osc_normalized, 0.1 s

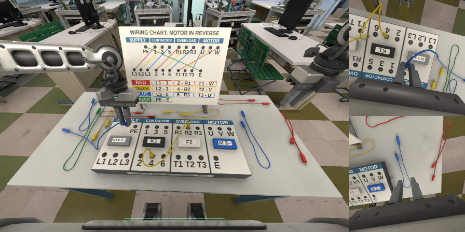R 412 -398 216, 0 0 -100, 1 -100 0, 21. L 372 177 159, -29 1 -96, 4 100 0, 12. Base. Head 0 50. Camera 117 0 495, 64 0 -77, 0 -100 0

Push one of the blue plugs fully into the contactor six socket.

[0.000, 0.000, 0.000, 0.000, 0.000, 0.000, 0.61, -0.062, -0.143, 0.004, 0.010, 0.102, -0.004, 0.99, 0.000, 0.000, 0.000, 0.000, 0.000]
